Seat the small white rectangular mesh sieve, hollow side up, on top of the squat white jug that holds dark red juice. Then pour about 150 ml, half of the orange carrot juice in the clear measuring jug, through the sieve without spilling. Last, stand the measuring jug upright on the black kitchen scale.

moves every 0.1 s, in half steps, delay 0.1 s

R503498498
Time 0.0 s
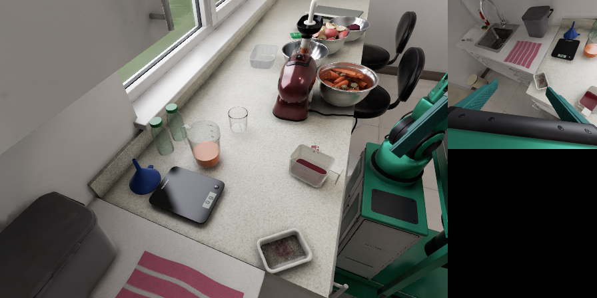C547 R572579306438573471500537593128e681544402

R499506496499504498500
R493516493494512495500
R485530488489520491500
R479538487486526490500
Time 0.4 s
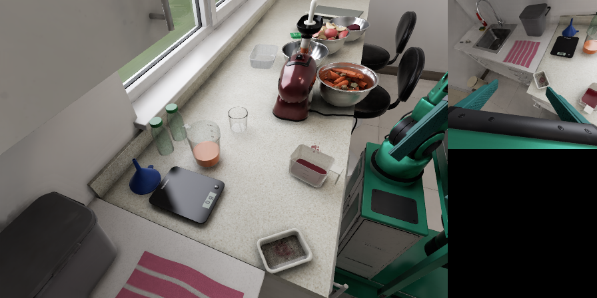C547 R571581305439574472506540592128e680544402

R478544486485530488500
R477544484484530487500
R477546484483530485500
R477546487483532485497
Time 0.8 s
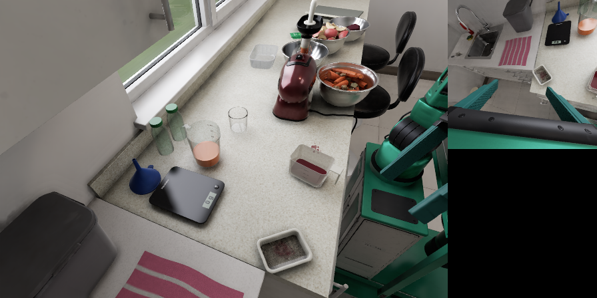C547 R565592302441577476531549581128e670542397

R479546490484532487500
R480546492482534488496
R483544492483532490500
R481544493482534488500
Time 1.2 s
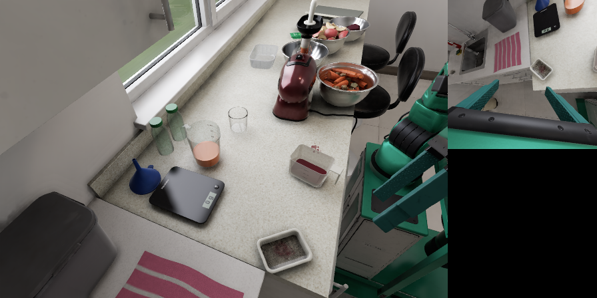C547 R561601301443580480553555565124e662542394

R481544493482534488500
R479544495482534488500
R483540497483532490500
R484538498483532490497
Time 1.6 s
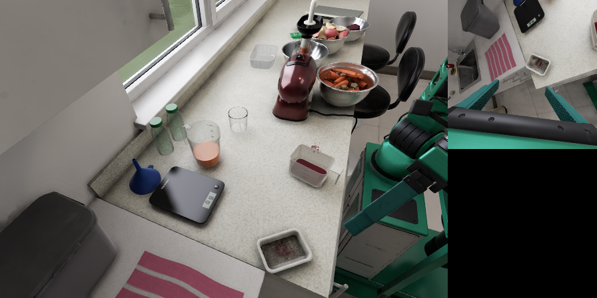C547 R556611301445582483571556542124e655543391

R486536500483532490500
R484540501483534490500
R487538502483534490500
R488538501483534490500
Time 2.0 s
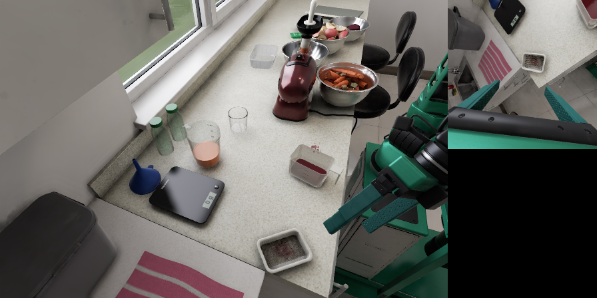C547 R554618301447584486581555520121e652543389

R488534503483532490500
R488532503483532492500
R489530505483534492497
R491530504483534492500
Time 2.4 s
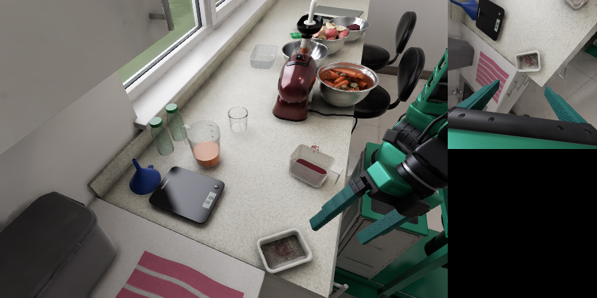C547 R551625302450586487586550493121e647544388

R490530507483534490500
R490528507483534490500
R488528508483534492500
R491524508483534492500
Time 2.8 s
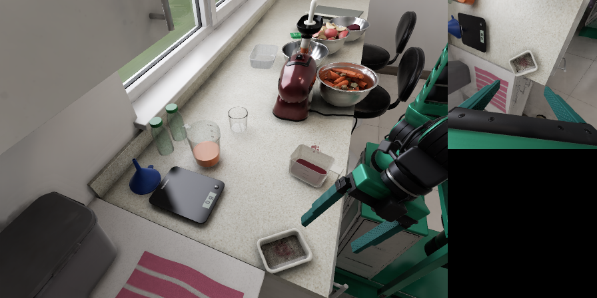C547 R548631304453587489585541466118e644544387

R492522510483534492500
R492520510483534492500
R492520510483534492497
R492520510483534492500
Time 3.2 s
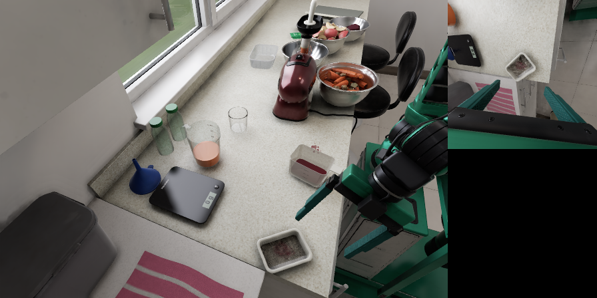C547 R546637306455589489573530439118e641545387

R492518510483534492500
R493516512484534494500
R493516514483534492500
R495514513483532492500
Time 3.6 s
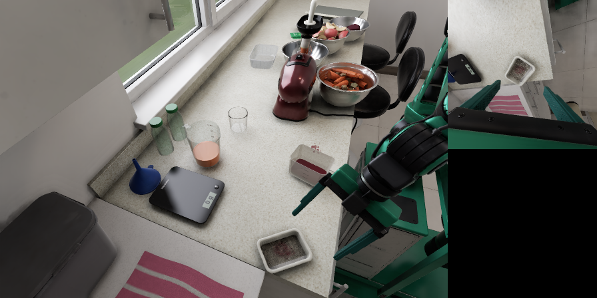C547 R544640309457589489559519422115e639545387

R491512516481534493500
R492512513482534495500
R483528511484532494500
R472558505487528495500
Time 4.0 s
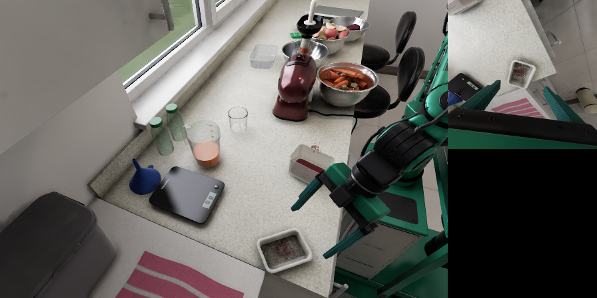C547 R541644312458590488537504407115e638545388

R464576500491520497500
R466576492
R470568491
R477554491500500500500
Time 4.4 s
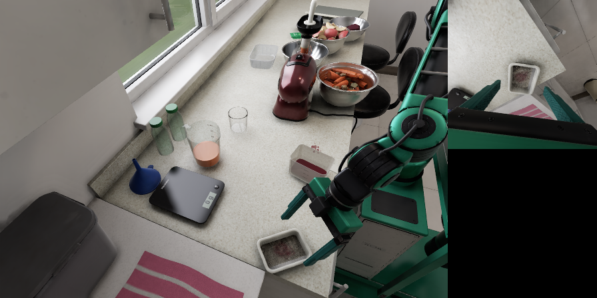C547 R535658311459590488528500404115e629548386

R488530493
R495514496
hold
hold
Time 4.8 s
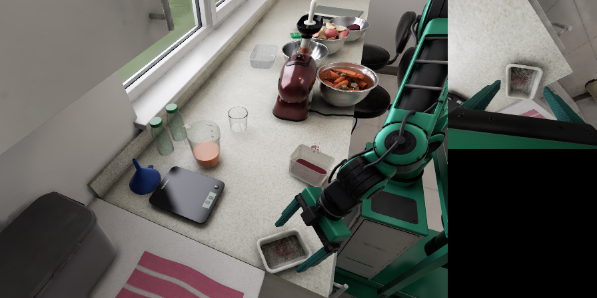C547 R532664311459590488528500404115e622550384

hold
hold
hold
R503496498
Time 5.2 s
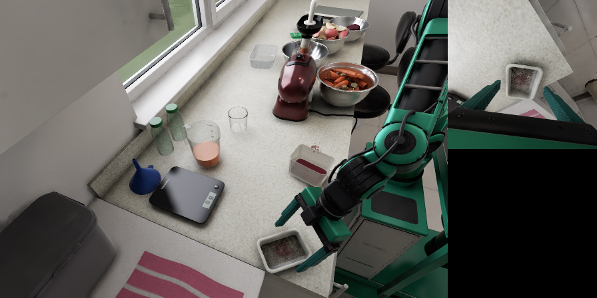C547 R532664311459590488528500404115e622550384

hold
hold
hold
R493516497
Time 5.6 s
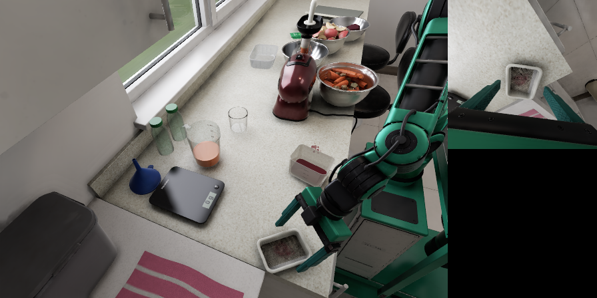C547 R532664311459590488528500404115e622550384

R485534496
R482540495
R488530493
R495516496
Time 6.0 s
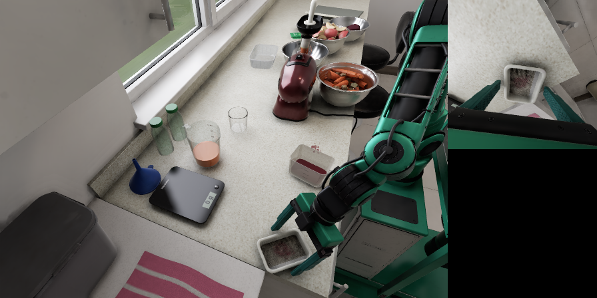C547 R529671310459590488528500404115e616553382

hold
hold
R502498499500500500473
hold
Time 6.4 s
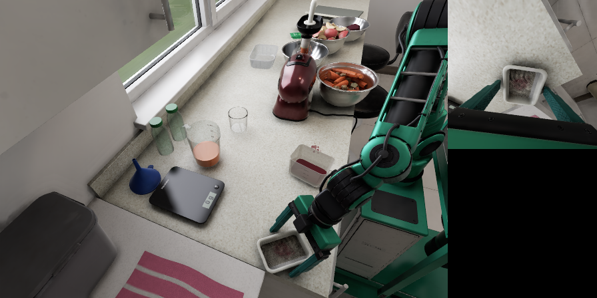C547 R529672310459590488528500404115e615553382

hold
hold
hold
hold
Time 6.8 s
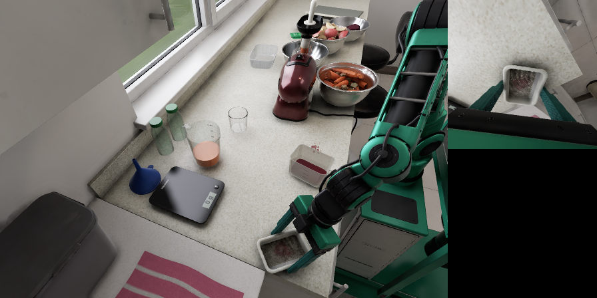C547 R528672310459590488528500404094e615553382

R502498499500500500492
hold
hold
R504472499
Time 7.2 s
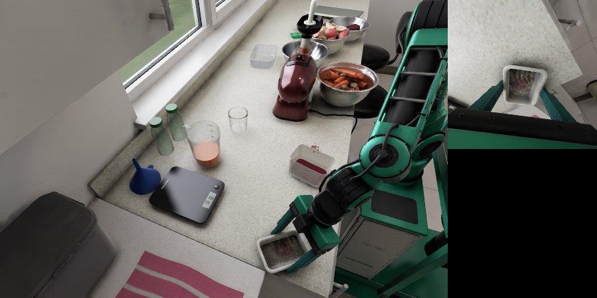C547 R528672310459590488528500404094e615553382

R505448504
R513428520500508500500
R518426541500518500500
R532424561500526500500
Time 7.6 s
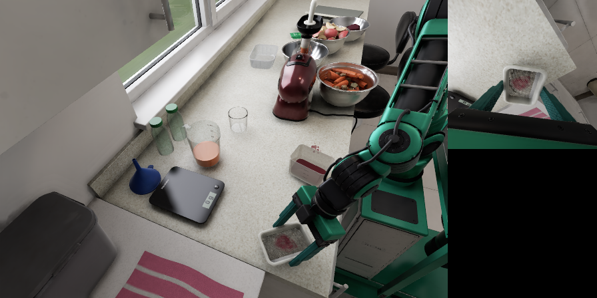C547 R530659314458590490523499403094e624549385

R536430575500530500500
R541432581502532499500
R540442584502534499500
R543456589502536499500
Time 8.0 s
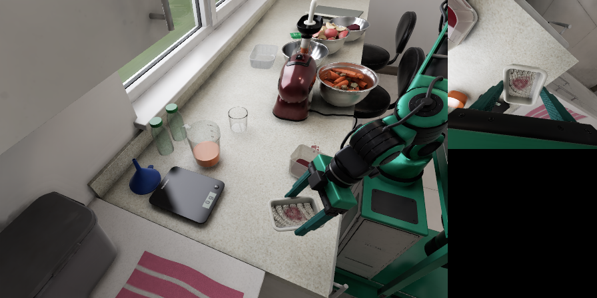C547 R538646330457590499501499400094e641544391

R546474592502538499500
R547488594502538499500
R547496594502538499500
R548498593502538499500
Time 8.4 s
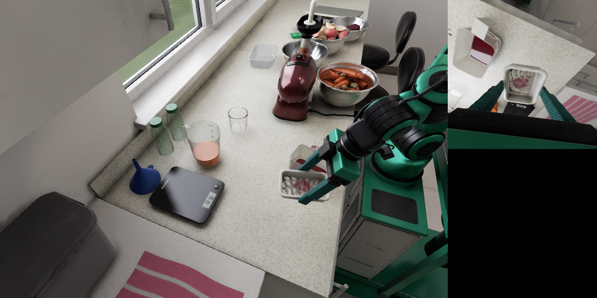C547 R547643349458590510474499403094e656542394

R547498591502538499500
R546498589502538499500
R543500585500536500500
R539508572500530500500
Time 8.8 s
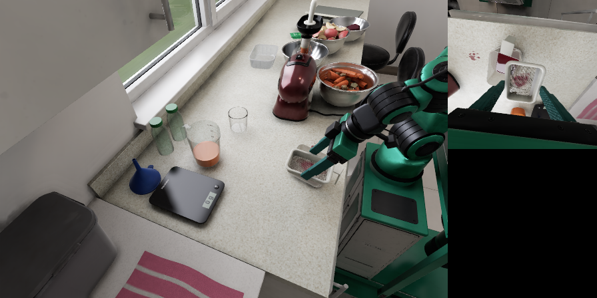C547 R556643368463590521450499413086e668542396

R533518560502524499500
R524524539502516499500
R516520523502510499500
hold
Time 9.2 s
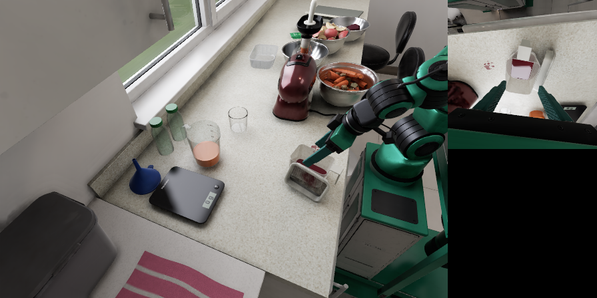C547 R560647377466590525440499420086e672543396

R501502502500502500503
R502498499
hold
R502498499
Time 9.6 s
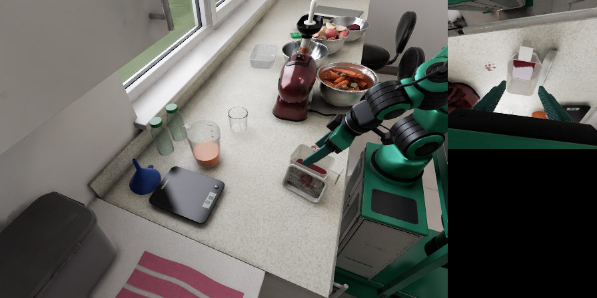C547 R561648378466590526438500421089e672543396

R499498498501494497496
R495498496502488492491
R492498491501480487500
R488498489500474483488
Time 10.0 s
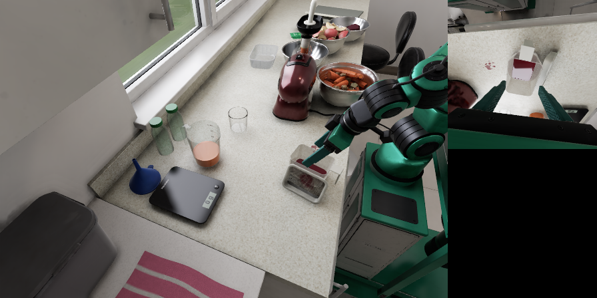C547 R560648377468591525443502418080e671543396

R487498487501470480500
R485498488503468479494
R487498487503468479500
R487498487503468479495
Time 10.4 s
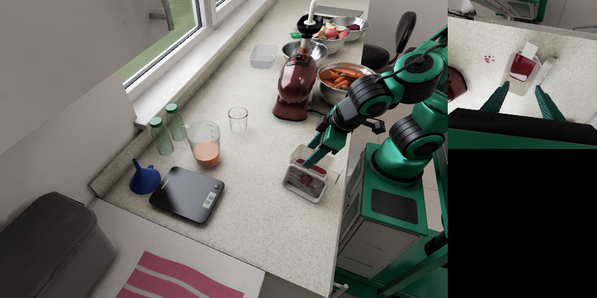C547 R557647375477595520463510408069e664542396

R485498488503468479500
R486496490501468477495
R488498489501468477500
R488498489503466479494
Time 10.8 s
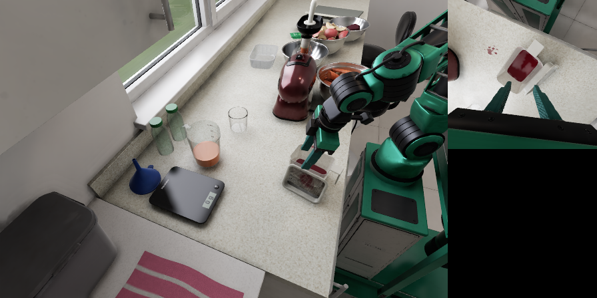C547 R553647373488598517487515402059e654542396

R488498489503468479500
R486496490503468479497
R483500490501468477500
R485502488503468479497
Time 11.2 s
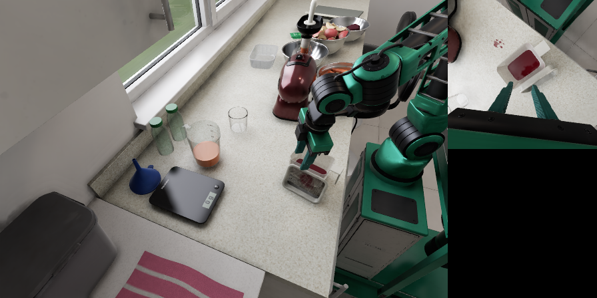C547 R550647371500599517516517403050e640544395

R483506490503468479500
R482508488503466479497
R480510489503468479500
R482510488503468479497
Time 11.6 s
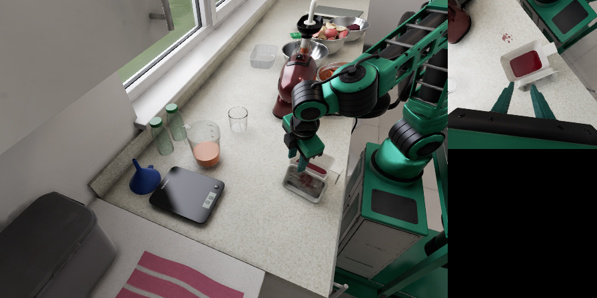C547 R546649369510598519537514408044e630547392

R480510489503466479500
R482510491503466479497
R482510491504468478500
R482510491504468478500
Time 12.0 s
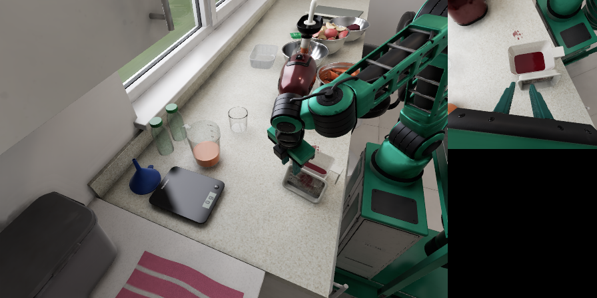C547 R542651367520595524559508420038e618552382

R482508491504470481500
R486508493503472483500
R494516499502480489500
R504528507501490494500
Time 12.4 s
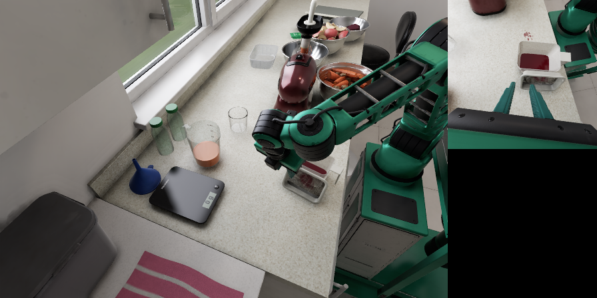C547 R538654366527591531576500435038e612560363

R507526510501496497500
R505512504
hold
hold
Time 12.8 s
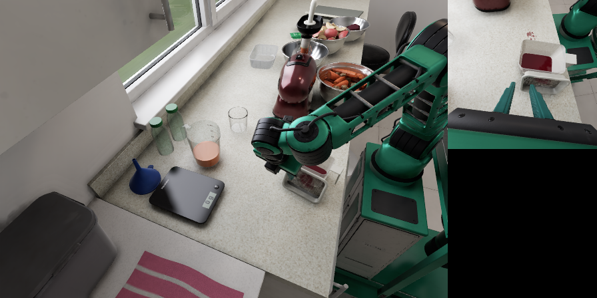C547 R539657367528591531577499436038e610560365

R508516504502500499500
R514534510
R513542513502500499500
R512532511
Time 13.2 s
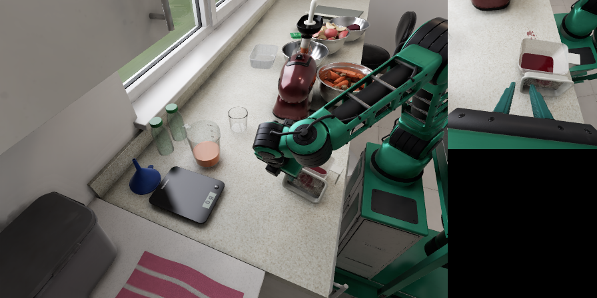C547 R540663369528590532577499436038e609560369

R508516504
R506502501
R503498498
R502498499500500500469
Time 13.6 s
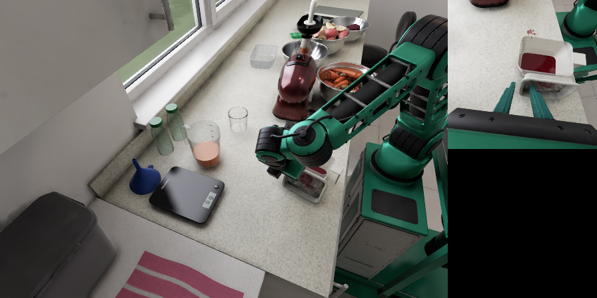C547 R541665370528590532577499436038e608559371

hold
hold
hold
hold
